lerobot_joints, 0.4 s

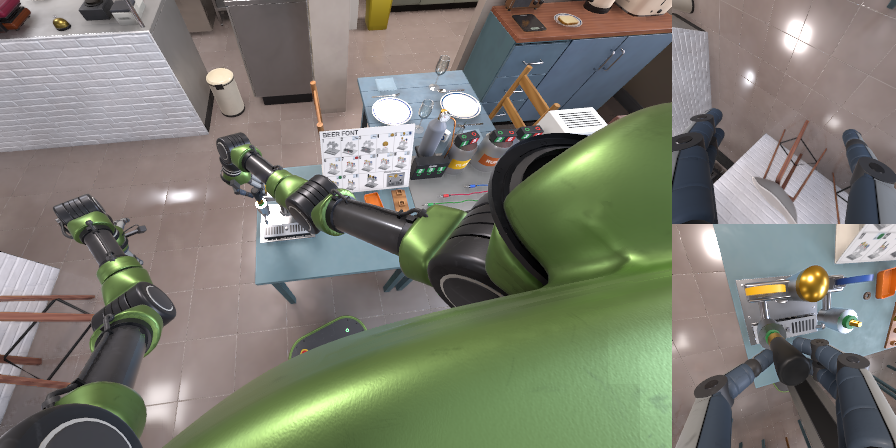R joints -20 47 38 19 -69 127, 688 7 1043, -9 -26 -96, -34 -90 28, 20, tips 0 -19 145, 12 18 147, -12 19 146. L joints 18 36 57 -13 -103 -16, 689 443 1044, 45 16 -88, -89 4 -45, 126, tips 0 75 145, 12 -74 147, -12 -74 147. Torso joints 831. Base. Head -27 63. Camera 93 -26 1816, 40 -20 -89, -45 -89 0
{"right_j1.pos": -20.2, "right_j2.pos": 47.4, "right_j3.pos": 37.7, "right_j4.pos": 19.0, "right_j5.pos": -69.5, "right_j6.pos": 126.6, "right_grip.pos": 16, "right_thumb_x.pos": 0.0, "right_thumb_y.pos": -18.9, "right_thumb_z.pos": 144.7, "right_index_x.pos": 11.5, "right_index_y.pos": 17.9, "right_index_z.pos": 146.6, "right_middle_x.pos": -11.5, "right_middle_y.pos": 19.3, "right_middle_z.pos": 146.2, "left_j1.pos": 17.7, "left_j2.pos": 36.0, "left_j3.pos": 57.4, "left_j4.pos": -12.6, "left_j5.pos": -103.2, "left_j6.pos": -16.2, "left_grip.pos": 100, "left_thumb_x.pos": 0.0, "left_thumb_y.pos": 75.2, "left_thumb_z.pos": 145.4, "left_index_x.pos": 11.5, "left_index_y.pos": -74.1, "left_index_z.pos": 146.5, "left_middle_x.pos": -11.5, "left_middle_y.pos": -74.1, "left_middle_z.pos": 146.5, "t1.pos": 830.8, "forward.pos": 0.0, "left.pos": 0.0, "turn_left.pos": 0.0, "pan.pos": -26.6, "tilt.pos": 63.0}

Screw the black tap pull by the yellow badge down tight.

{"right_j1.pos": -20.3, "right_j2.pos": 46.8, "right_j3.pos": 38.7, "right_j4.pos": 4.9, "right_j5.pos": -61.0, "right_j6.pos": 168.7, "right_grip.pos": 5, "right_thumb_x.pos": 0.0, "right_thumb_y.pos": -2.3, "right_thumb_z.pos": 138.4, "right_index_x.pos": 11.5, "right_index_y.pos": 4.3, "right_index_z.pos": 141.9, "right_middle_x.pos": -11.5, "right_middle_y.pos": 6.7, "right_middle_z.pos": 141.6, "left_j1.pos": 17.7, "left_j2.pos": 36.0, "left_j3.pos": 57.4, "left_j4.pos": -12.6, "left_j5.pos": -103.2, "left_j6.pos": -16.2, "left_grip.pos": 100, "left_thumb_x.pos": 0.0, "left_thumb_y.pos": 75.2, "left_thumb_z.pos": 145.4, "left_index_x.pos": 11.5, "left_index_y.pos": -74.1, "left_index_z.pos": 146.5, "left_middle_x.pos": -11.5, "left_middle_y.pos": -74.1, "left_middle_z.pos": 146.5, "t1.pos": 830.8, "forward.pos": 0.2, "left.pos": 0.0, "turn_left.pos": 0.0, "pan.pos": -26.8, "tilt.pos": 63.0}
